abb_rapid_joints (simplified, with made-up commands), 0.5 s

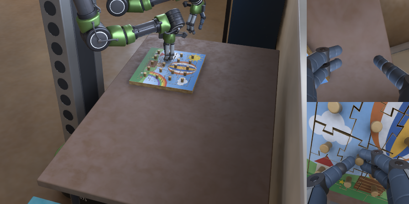R joints -52 6 91 43 -87 105, 279 177 39, -7 4 -100, 62 -78 -8, 6, tips 0 -13 145, 12 10 147, -12 10 147. L joints 31 -18 125 -27 -77 -138, 322 425 91, 0 0 -100, 27 96 0, 50, tips 0 34 145, 12 -33 147, -12 -33 147. Torso joints 660. Base. Camera 928 -1207 852, -38 72 -58, 89 46 0
T_ROB_R: MoveAbsJ [-52.2,5.9,91.1,43.4,-86.8,105.4], v10, fine, tool0;
T_ROB_R: g_MoveTo 5.7;
T_ROB_R: Set_thumb [0.0,-12.5,145.5];
T_ROB_R: Set_index [11.5,10.2,146.6];
T_ROB_R: Set_middle [-11.5,10.4,147.0];
T_ROB_L: MoveAbsJ [31.4,-17.9,124.5,-26.8,-76.5,-137.7], v10, fine, tool0;
T_ROB_L: g_MoveTo 49.5;
T_ROB_L: Set_thumb [0.0,33.9,145.4];
T_ROB_L: Set_index [11.5,-32.7,146.6];
T_ROB_L: Set_middle [-11.5,-32.8,146.6];
Set_torso [659.8];
Set_base [0.0,0.0,0.0];

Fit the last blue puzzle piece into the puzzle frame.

T_ROB_R: MoveAbsJ [-52.2,5.9,90.9,43.2,-86.6,105.6], v10, fine, tool0;
T_ROB_R: g_MoveTo 17.9;
T_ROB_R: Set_thumb [0.0,-18.4,145.6];
T_ROB_R: Set_index [11.5,17.2,146.6];
T_ROB_R: Set_middle [-11.5,17.1,147.1];
T_ROB_L: g_MoveTo 49.2;
T_ROB_L: Set_index [11.5,-32.8,146.5];
T_ROB_L: Set_middle [-11.5,-32.9,146.6];
Set_base [0.2,0.1,0.0];
